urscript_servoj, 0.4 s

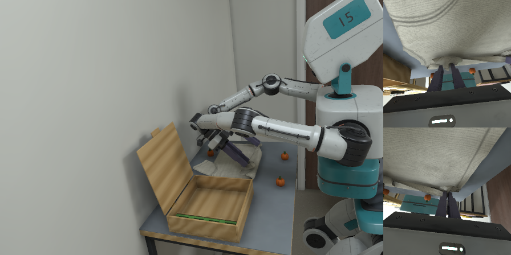R joints 107 6 -138 51 -24 115 27, 411 -149 37, -77 -4 -64, 5 -100 0, 5. L joints 105 1 -126 47 -25 112 41, 416 64 45, -72 -3 -70, 5 -100 0, 25. Torso joints 195. Base. Camera 120 1075 609, 43 -83 -34, -90 -41 -14
servoj([1.8661, 0.1121, -2.4035, 0.8878, -0.4210, 2.0081, 0.4625]) # right
rq_move(245) # right
servoj([1.8268, 0.0234, -2.2069, 0.8149, -0.4313, 1.9560, 0.7180]) # left
rq_move(205) # left
set_torso([0.195])
set_base([0.000, 0.000, 0.0000])

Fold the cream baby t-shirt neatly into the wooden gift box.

rq_move(241) # right
servoj([1.8274, 0.0181, -2.2057, 0.7969, -0.4339, 1.9668, 0.7139]) # left
rq_move(190) # left
set_base([0.000, 0.000, -0.0001])
